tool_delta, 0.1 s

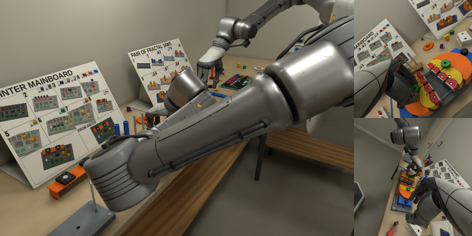R 124 351 961, 0 100 0, -78 0 -62, 34, tips 14 25 134, 25 76 135, 7 76 135, -11 44 71. L -48 451 761, 1 100 1, 79 0 -61, 21, tips 15 -32 134, 25 -68 136, 6 -69 135, -11 -44 71. Base. Camera 533, 0 45 89, 100 0 0

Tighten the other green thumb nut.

R501501500500500500501t500500500i500501500m499500500r500500500 L499500501501499501496t500501500i500501499m500505500r500500499 B500500500
